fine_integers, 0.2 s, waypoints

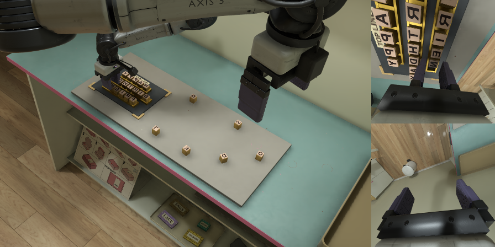R 606 6 688, 0 0 -100, 0 100 0, 94. L -156 201 62, 0 0 -100, 18 -98 0, 31. Base. Camera 825 -394 1082, -47 48 -74, 67 74 6
60649,642,68833,3,-31414,2,9400,-15623,20134,6162,31284,2773,47,3102,0,0,0

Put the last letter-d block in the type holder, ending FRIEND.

60654,672,68852,0,-31412,2,9400,-9056,21309,7587,31105,4382,21,3102,60,-8,-2
